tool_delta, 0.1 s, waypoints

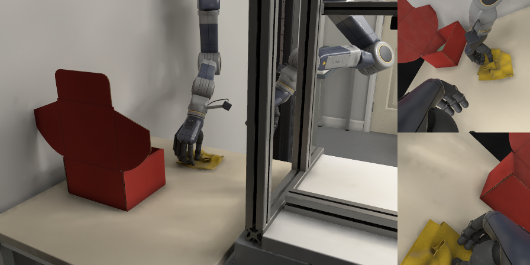R -29 531 1211, 4 100 8, -50 9 -86, 20, tips 15 29 124, 21 64 125, 4 64 124, -12 65 122, -28 68 109. L 186 415 1153, 0 100 0, 98 0 20, 39, tips 15 -20 124, 21 -74 125, 4 -74 125, -13 -75 122, -28 -76 109. Base. Camera 549, -1 34 94, 100 3 0

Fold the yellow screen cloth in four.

R500493503496500500515t500493500i500508501m500509501r500506499l500504500 L500500500500500500499t500500500i500501500m500500500r500500500l500500500 B500500500
